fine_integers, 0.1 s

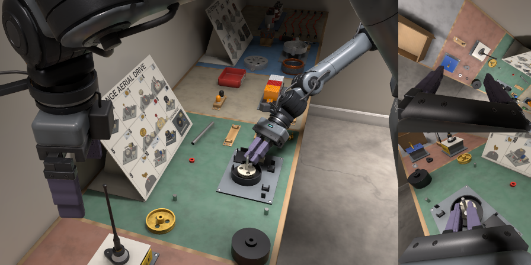R 399 -179 69, 41 71 -57, 86 -51 0, 16. L 525 392 436, 11 -5 -99, 33 -94 8, 94. Base. Camera 259 680 750, 28 -78 -57, -95 -33 -1
39855,-17941,6949,-21211,-12074,-10995,1568,52469,39213,43618,30265,5250,1474,9400,0,0,0

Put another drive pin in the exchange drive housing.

39861,-17926,7392,-21183,-12089,-11052,1513,52467,39220,43616,30267,5252,1473,9400,-1,-2,1
